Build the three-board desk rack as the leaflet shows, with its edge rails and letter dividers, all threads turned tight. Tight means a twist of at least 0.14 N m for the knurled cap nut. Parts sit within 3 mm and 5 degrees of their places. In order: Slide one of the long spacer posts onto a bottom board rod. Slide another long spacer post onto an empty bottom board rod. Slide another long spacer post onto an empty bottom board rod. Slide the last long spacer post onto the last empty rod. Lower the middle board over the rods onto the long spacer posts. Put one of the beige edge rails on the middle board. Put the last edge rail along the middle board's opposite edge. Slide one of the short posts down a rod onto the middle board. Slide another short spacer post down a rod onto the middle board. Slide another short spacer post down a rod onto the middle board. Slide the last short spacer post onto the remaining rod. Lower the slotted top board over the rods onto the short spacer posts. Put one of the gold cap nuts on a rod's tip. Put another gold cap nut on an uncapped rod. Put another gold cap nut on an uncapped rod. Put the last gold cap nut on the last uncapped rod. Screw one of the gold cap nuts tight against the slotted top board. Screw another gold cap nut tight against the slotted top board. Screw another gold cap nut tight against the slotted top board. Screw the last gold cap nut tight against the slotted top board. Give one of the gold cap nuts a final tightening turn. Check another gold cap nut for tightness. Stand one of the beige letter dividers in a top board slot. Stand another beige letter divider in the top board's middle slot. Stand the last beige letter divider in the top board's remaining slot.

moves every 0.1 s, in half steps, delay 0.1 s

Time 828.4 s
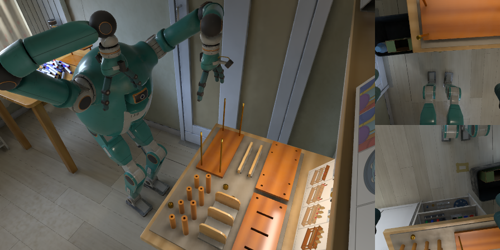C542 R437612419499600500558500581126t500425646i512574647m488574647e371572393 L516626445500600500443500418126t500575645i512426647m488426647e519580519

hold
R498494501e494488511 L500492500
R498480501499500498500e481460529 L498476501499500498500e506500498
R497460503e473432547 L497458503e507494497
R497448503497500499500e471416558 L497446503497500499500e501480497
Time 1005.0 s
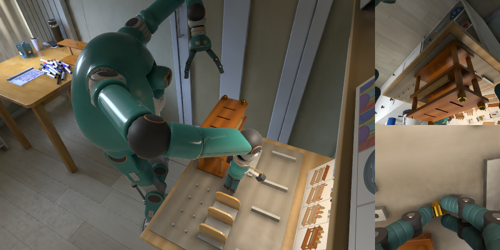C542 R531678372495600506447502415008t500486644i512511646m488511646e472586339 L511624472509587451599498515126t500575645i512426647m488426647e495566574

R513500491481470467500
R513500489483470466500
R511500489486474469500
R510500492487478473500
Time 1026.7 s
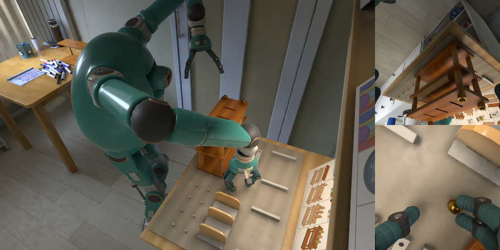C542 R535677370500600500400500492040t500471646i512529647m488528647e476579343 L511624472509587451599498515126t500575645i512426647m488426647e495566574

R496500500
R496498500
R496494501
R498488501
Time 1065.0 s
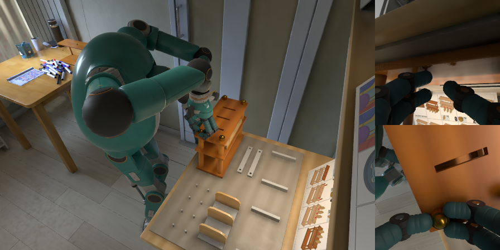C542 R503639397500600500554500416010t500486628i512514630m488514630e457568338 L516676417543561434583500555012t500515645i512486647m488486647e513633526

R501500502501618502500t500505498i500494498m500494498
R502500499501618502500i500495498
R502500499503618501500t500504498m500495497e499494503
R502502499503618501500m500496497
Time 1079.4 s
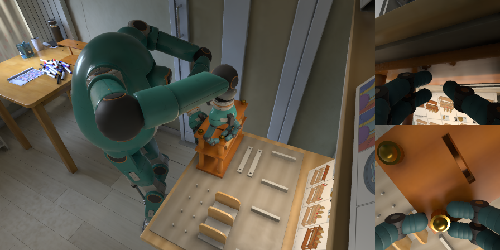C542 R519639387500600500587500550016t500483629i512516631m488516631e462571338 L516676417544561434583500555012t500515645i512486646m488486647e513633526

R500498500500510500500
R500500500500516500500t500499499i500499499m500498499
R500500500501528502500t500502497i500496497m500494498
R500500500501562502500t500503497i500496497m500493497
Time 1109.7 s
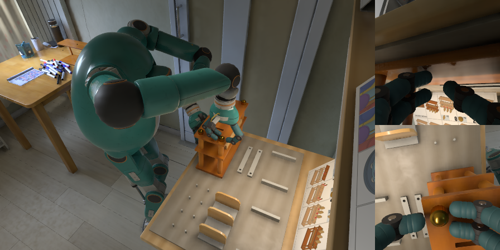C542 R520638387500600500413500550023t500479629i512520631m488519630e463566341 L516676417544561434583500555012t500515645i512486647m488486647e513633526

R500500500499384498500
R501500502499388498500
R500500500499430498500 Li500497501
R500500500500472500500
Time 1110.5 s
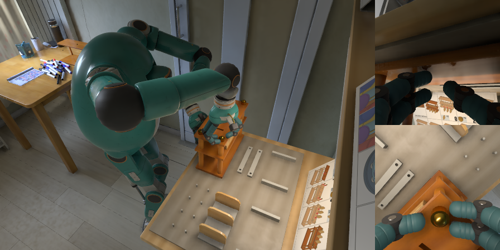C542 R520638388500600500405500469023t500479629i512520631m488519631e463567340 L516676417544561434583500555012t500515645i512486646m488486647e513633526

R500502504i500495500m500495500
R500502504500504500500t500503501i500495500m500495500
R501500502500506500500t500503501i500500499m500495500
R502500499500508500500t500503500i500500499
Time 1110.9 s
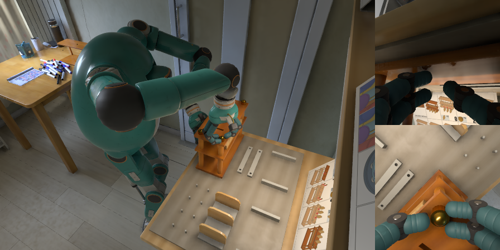C542 R520639388500600500404500471013t500484629i512516631m488513631e463567341 L516676417544561434583500555012t500515645i512486646m488486647e513633526

R503500501500516500500t500499500i500499500m500500499 Li500497502
R502500499500542500500t500504496i500493497m500496497
R502500499500566500500t500509493i500489495m500492495e501494504
R504500499501578502500t500508495i500490496m500494497
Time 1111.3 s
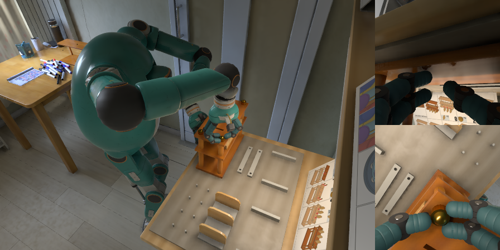C542 R520639388500600500400500493010t500486628i512515631m488510629e463567341 L516676417544561434583500555012t500515645i512486647m488486647e513633526

R504500500501582502500t500508495i500491495m500494497
R504500500500584500500t500509495i500490495m500493497e499492503 Li500496502
R504500500502578499500t500510494i500490494m500490495
R505500502502548499500t500511493i500490494m500488495
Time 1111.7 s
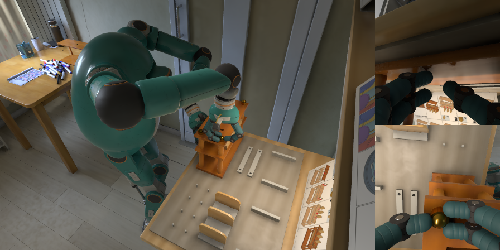C542 R520639387500600499413500550010t500486628i512513631m488513630e463565341 L516676417544561434583500555012t500515645i512487647m488486647e512633526

R506502504500520500500i500491494
Rt500510494i500492494m500488495 Li500495502
hold
Rt500508496i500494496m500491496
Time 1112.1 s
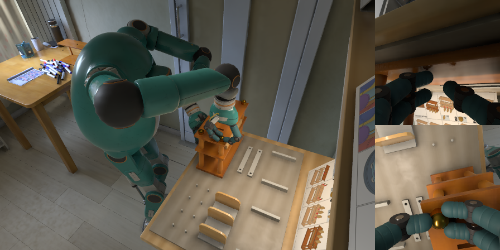C542 R520639387500600499421500562010t500486628i512512631m488514630e463565341 L516676417544561434583500555011t500515645i512487647m488486647e512633526

Rt500503499i500498499m500497499 Li500494502
Rt500499500i500501500m500501500
Rt500498500i500502500m500502500
Rt500496500i500504500m500503500
R504500505502500499500t500495500i500505500m500504500
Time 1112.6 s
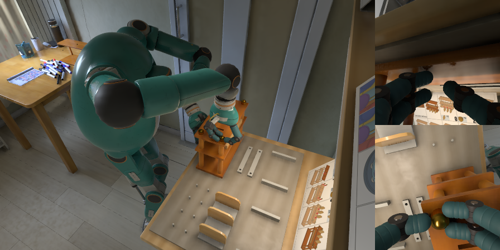C542 R520639387500600499422500562013t500484628i512513630m488516630e463565341 L516676417544561434583500555011t500515645i512487646m488486647e512633526

Rt500495501i500509501m500505501 Li500493502
Rt500497501i500509501m500503501
hold
Ri500501499
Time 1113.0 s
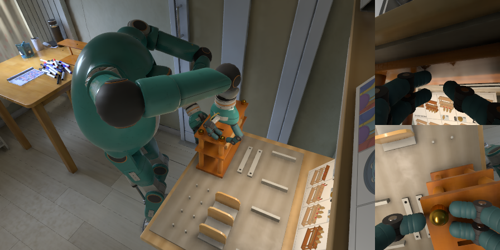C542 R521639388500600500422500562024t500479629i512521631m488520630e463565341 L516676417544561434583500555012t500515645i512485647m488486647e513633526

Ri500499499
Ri500498500 Li500495502
R500498500500496500500 Li500495502
R500482500500488500500
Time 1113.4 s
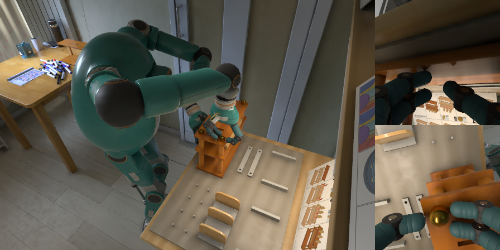C542 R521638388500600500421500561024t500479629i512520631m488520631e463565341 L516676417544561434583500555012t500515645i512485646m488486647e512633526

R503466501500474500500
R507464506499440498500
R508470516499408498500e511488511 Li500496502
R511476524497392499500
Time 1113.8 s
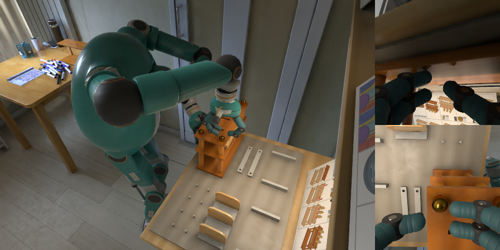C542 R521632389500600500403500524023t500479629i512520631m488520631e463564342 L516676417544561434583500555012t500515645i512486646m488486647e513633526

R519480531497388499500
R527490548500390500500
R534498562500388500500
R537502569499388498500e561496543
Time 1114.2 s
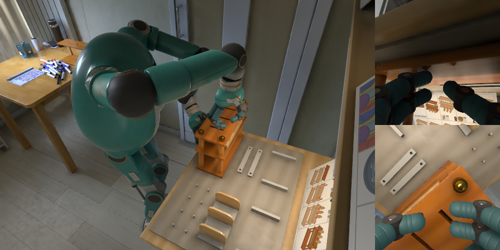C542 R526629399500600500416500445023t500479629i512520631m488520631e472563347 L516676417544561434583500555012t500515645i512486646m488486647e513633526

R538502571499388498500e561498547
R535502570499390498500e558504546
R537502567499390498500e554508546
R537504567499390498500e555514548
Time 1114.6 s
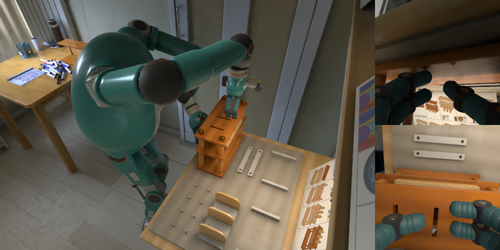C542 R534629414499600499483499401023t500479629i512520631m488520631e485564358 L516676417544561434583500555012t500515645i512486647m488486647e513633526

R537500567501390497500e551514549
R535506564499388498500e548520548
R533506558499388498500e541520546
R529506553501388497500e535520542
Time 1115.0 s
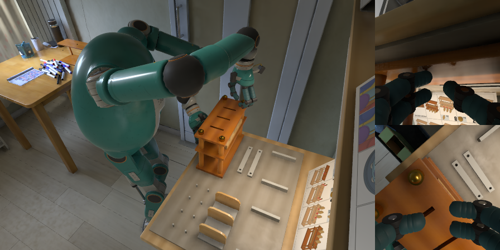C542 R541630428500600499561500420023t500479629i512520631m488520631e495567369 L516676417544561434583500555012t500515645i512486647m488486647e513633526

R525512544500388500500e531522537
R516524524499390498500
R507532508501390497500
R500534500499388498500
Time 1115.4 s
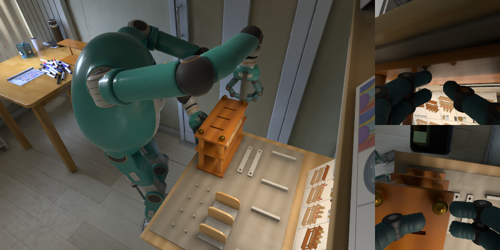C542 R545634435500600500599500490023t500479629i512520631m488520631e500573373 L516676417544561434583500555012t500515645i512486647m488486647e513633526

R502530499499388498500
R502522499499390498500e505518496
R501518497500398500500e503514497
R501508497500434500500
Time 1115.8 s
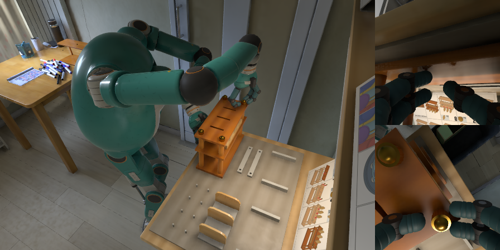C542 R545639434500600500576500565023t500479629i512520631m488519630e502578372 L516676417544561434583500555012t500515645i512486647m488486647e513633526

hold
hold
hold
R501500497500502500500t500504500i500495500m500495500
R503498497500506500500
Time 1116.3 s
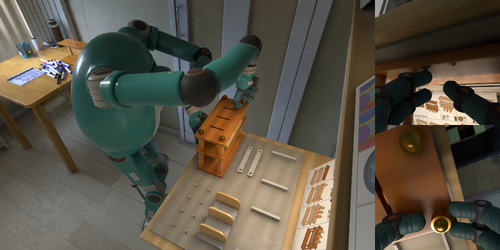C542 R545639434500600500569500573022t500480629i512519631m488519630e502579372 L516676417544561434583500555012t500515645i512486647m488486647e513633526

R503496497500508500500i500495500
R502498499500510500500t500503500i500496500m500496500
R500500500500516500500t500503500i500499500
R500500500500528500500t500498500m500500501
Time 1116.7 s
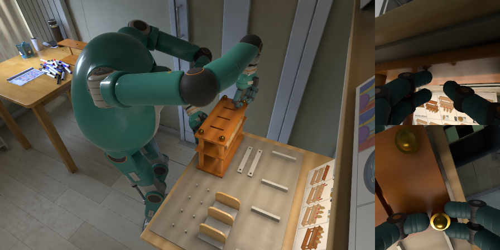C542 R545639434500600500574500567013t500484629i512515631m488514631e502578372 L516676417544561434583500555012t500515645i512486647m488486647e513633526

R500500500501562502500t500501498i500496498m500498498
R498500501501598502500t500503497i500495497m500496497
R498500501501616502500t500503498i500496498m500497498e496482506
R500500500501620502500t500503499i500497498m500497499
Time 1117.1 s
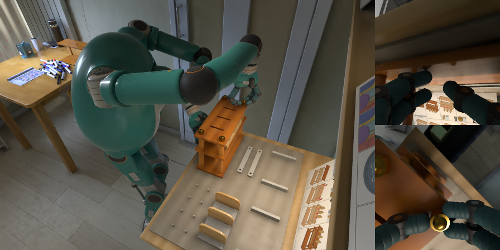C542 R545639435500600500599500511010t500485627i512513630m488513630e501576373 L516676417544561434583500555012t500515645i512486647m488486647e513633526

R500498500501620502500i500496498m500496498
R500500500500618500500t500503499
R500500500500620500500t500504498m500496498e496480506
R500498500503620501500t500505498i500494498m500494498
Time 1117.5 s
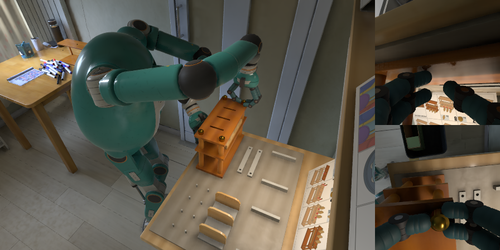C542 R545639435500600500571500430010t500486628i512512630m488512629e501573375 L516676417544561434583500555012t500515645i512485647m488486647e512633526

R501498502503620501500i500495498
R502500499501620502500m500495498e497480508 Li500497502
R503500501501618502500t500504499i500497499m500496499
R503500501501618502500t500503499m500497499
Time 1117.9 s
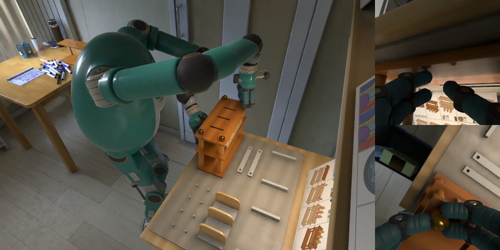C542 R546639435500600500491500400009t500486628i512512630m488512630e500569376 L516676417544561434583500555012t500515645i512486647m488486647e512633526

R502498499501620502500t500502499i500498499
R502500499500620500500t500502499i500498499m500498499e495476508
R502500499500620500500t500501500 Li500496501
R502500499501618502500i500499500
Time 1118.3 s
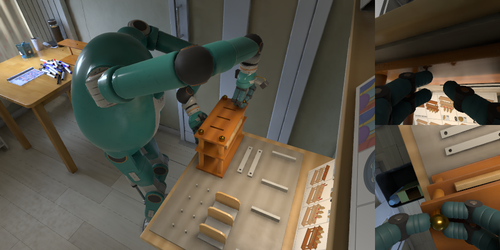C542 R546639435500600500418500443010t500485628i512512630m488512630e499565378 L516676417544561434583500555012t500515645i512487647m488486647e513633526

R502498499503618501500t500501500m500498499 Li500495501
R504500499501620502500e492476514
R502500499501620502500
R502500499501620502500m500498499
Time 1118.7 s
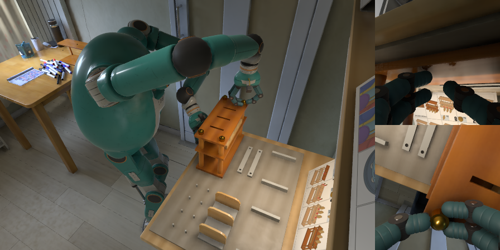C542 R546639435500600500404500527010t500485629i512512631m488513631e498560380 L516676417544561434583500555012t500515645i512486646m488486647e513633526

R501500497501620502500 Li500496502
R501500497501620502500e491474516
R501500497501618502500t500501500
R501500497501618502500
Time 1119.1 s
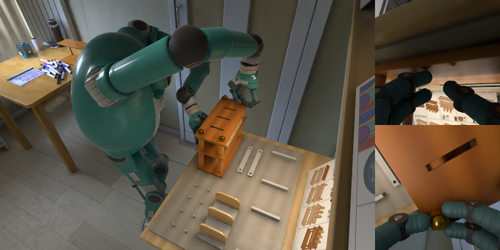C542 R546639434500600500460500592011t500485629i512512631m488513631e496555383 L516676417544561434583500555012t500515645i512486647m488486647e513633526

R501500497501620502500
R499500498500612500500
R501500497500570500500
Ri500499499
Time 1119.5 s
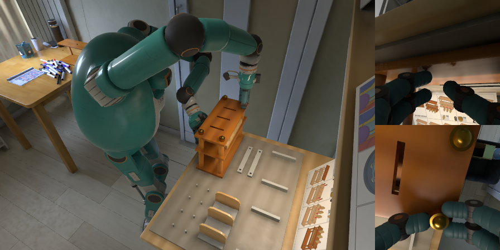C542 R545639434500600500532500595011t500485629i512512631m488513631e495551387 L516676417544561434583500555012t500515645i512486647m488486647e513633526

R501500497500504500500
hold
Li500496502
Rm500498499
R502500499500494500500t500500499i500499500m500499500
